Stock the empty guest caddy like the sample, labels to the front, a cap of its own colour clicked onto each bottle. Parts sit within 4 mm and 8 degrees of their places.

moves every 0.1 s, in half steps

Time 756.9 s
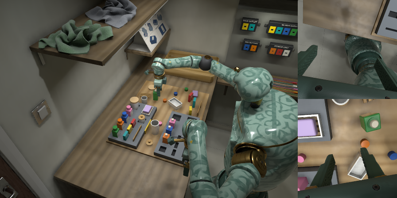C542 R509731521500600499519501598051e581682528 L539709375500600501536500593110e543669304

R468510594503492500500
R476516573503494500500
R483518549503496500500
R490514529
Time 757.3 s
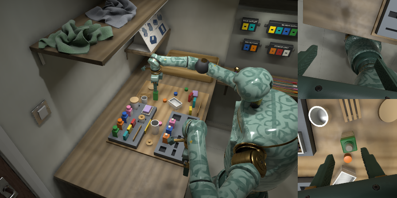C542 R504734535500600500515500599051e576683522 L539709375500600500536500593110e543669304

hold
R500502500
hold
R500500500
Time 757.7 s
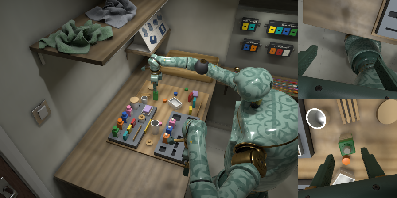C542 R504735536500600500515500599051e575684521 L539709375500600501536500593110e543669304

hold
hold
R502518499498500501500
R500538497
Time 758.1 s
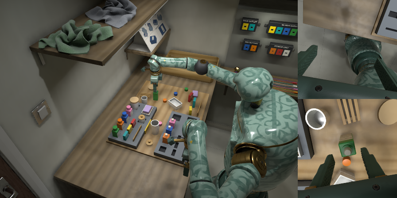C542 R504738536500600500515500599051e575685521 L539709375500600501536500593110e543669304

R500550500
R500552500500500503500
R502540499
R502528499
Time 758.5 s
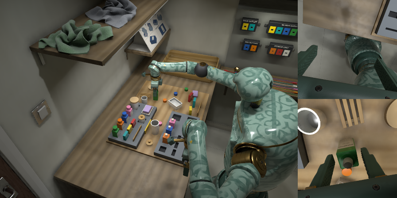C542 R504747536498600499515501599051e576691523 L539709375500600501536500593110e543669304

R500514500
R500506500500500500479
hold
R502500499
hold
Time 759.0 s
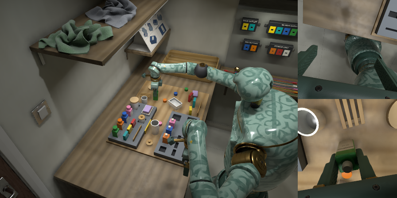C542 R503749536498600499515501599033e576692523 L539709375500600501536500593110e543669304

R502496496500500500496
R502480486500492500500
R502456473500480500500
R504426451500462500500
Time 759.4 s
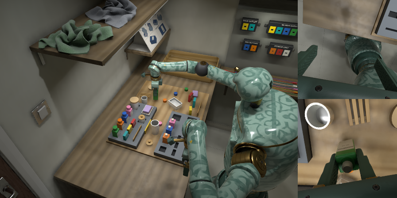C542 R504745533498600500509501600033e577689524 L539709375500600500536500593110e543669304

R505404429500446500500e507450505
R507396413499436498500
R507400403499428498500
R508424397499424498500
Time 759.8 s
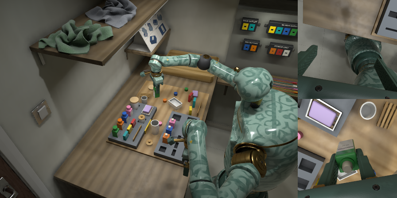C542 R505722513498600500457500590033e578678523 L539709375500600500536500593110e543669304

R508450394499422498500
R508474397499422498500
R508490397500422500500
R508498397500424500500
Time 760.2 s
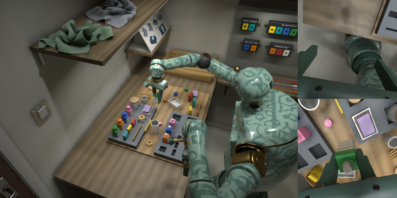C542 R507718493499600500418499558033e575672518 L539709375500600500536500593110e543669304

R508498397499424498500
R508498397499424498500
R508498397500424500500
R509498396500424500500e476500453
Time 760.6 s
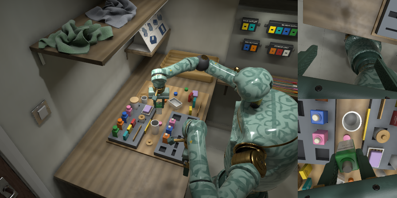C542 R509718468499600500400499497033e570670509 L539709375500600500536500593110e543669304

R508498397500424500500
R509500399499424498500
R509500399499424498500
R509504399500424500500
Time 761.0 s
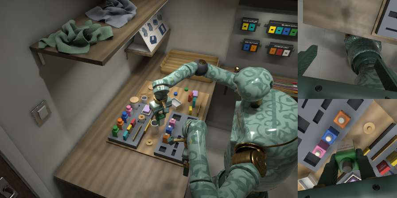C542 R511718446500600500418500443033e565669497 L539709375500600500536500593110e543669304

R508512400500424500500
R508536407499430498500
R508558417497438500500
R506574437498452501500
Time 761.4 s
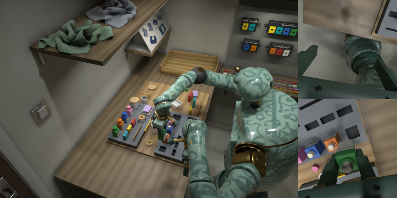C542 R512727427500600500455500411033e561672482 L539709375500600500536500593110e543669304

R505576458500468500500
R504562479500484500500
R502542493498494501500
R501520502
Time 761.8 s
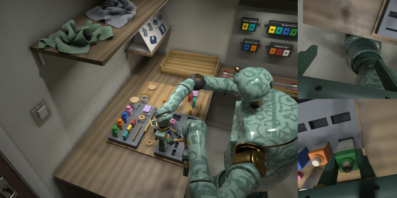C542 R513739423500600500465500406033e559680479 L539709375500600501536500593110e543669304

hold
hold
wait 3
R502502499
R502508499498500501500
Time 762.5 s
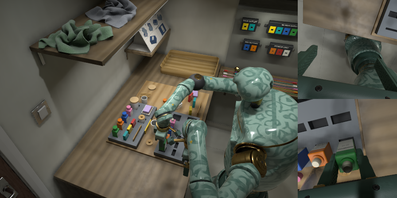C542 R513740423500600500465500407033e559680479 L539709375500600501536500593110e543669304

R502510499
R500508500
R500508500
R502510499
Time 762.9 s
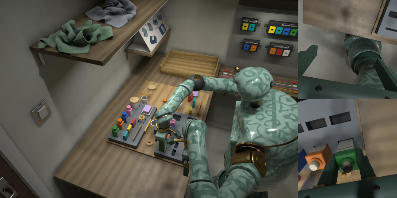C542 R512742423499600499465499406033e559682479 L539709375500600501536500593110e543669304

R503510500
R501508502
R500508500
R502508499
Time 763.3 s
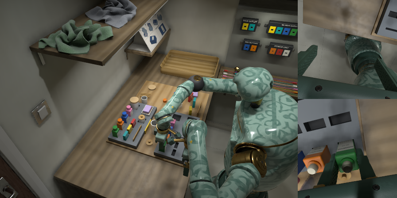C542 R513745423500600499464499407033e559683479 L539709375500600501536500593110e543669304

R502508499
R501508502
R501510502e498514501
R500508500
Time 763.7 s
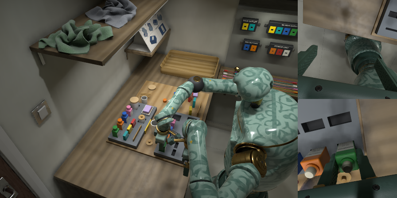C542 R513747423500600499465499407033e558685480 L539709375500600501536500593110e543669304

R502504499
R502498499
hold
hold
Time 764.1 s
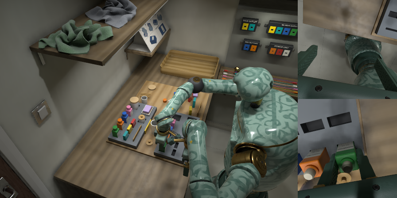C542 R513747423499600499464499407033e558686480 L539709375500600501536500593110e543669304

hold
hold
hold
R500500500500500500511
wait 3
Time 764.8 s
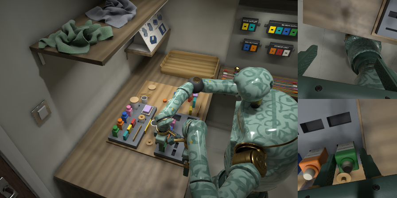C542 R513747423500600499464499407044e558686479 L539709375500600501536500593110e543669304

R503494500
R502474499
R501452502
R504434512500504500500
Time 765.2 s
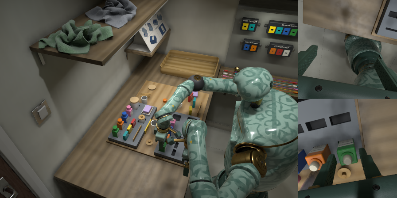C542 R513740423499600499464499407044e559682480 L539709375500600501536500593110e543669304

R509428528500508500500
R519448554500514500500
R528474577500522500500
R536492597500528497500
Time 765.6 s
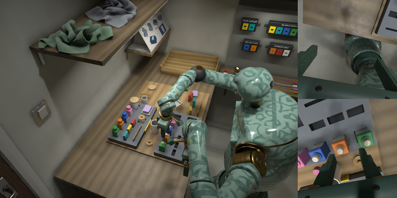C542 R516731433499600499455499411044e562675491 L539709375500600501536499593110e543669304

R540498609500530497500
R542500615502530499500e547504608
R543500616502532499500e555508605
R543500616502532499500
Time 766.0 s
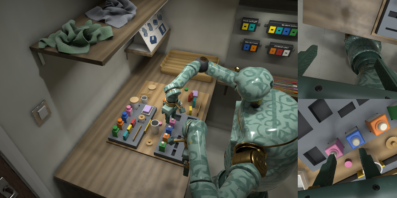C542 R526731460499600499434499425044e571675514 L539709375500600501536499593110e543669304

R543502616502532499500
R543500616500534497500
R545500615500534497500
R545500618502532499500
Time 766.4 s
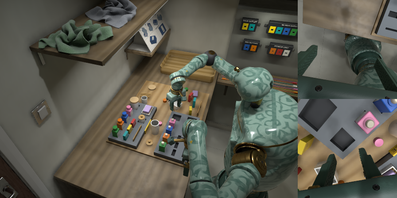C542 R535731485499600499418499443044e587676532 L539709375500600501536499593110e543669304

R545502618502532499500
R543502616502532499500
R543500616502532499500
R543500616502532499500
